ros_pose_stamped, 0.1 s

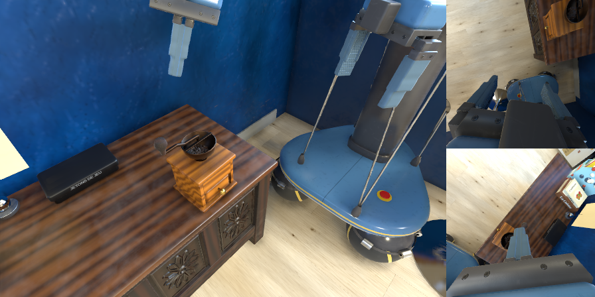R 650 -161 391, 42 3 -91, 72 -62 32, 0. L 442 55 359, 14 -7 -99, -43 -90 1, 94. Camera 847 175 570, -47 -56 -69, -73 68 -5
right_pose: {position: {x: 0.6499, y: -0.1612, z: 0.3913}, orientation: {x: 0.877, y: 0.428, z: 0.200, w: 0.082}}
right_gripper: {position: 0.0000}
left_pose: {position: {x: 0.4417, y: 0.0551, z: 0.3590}, orientation: {x: 0.973, y: -0.218, z: 0.076, w: 0.021}}
left_gripper: {position: 0.0940}

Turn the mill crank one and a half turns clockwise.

right_pose: {position: {x: 0.6736, y: -0.1502, z: 0.3917}, orientation: {x: 0.867, y: 0.439, z: 0.218, w: 0.093}}
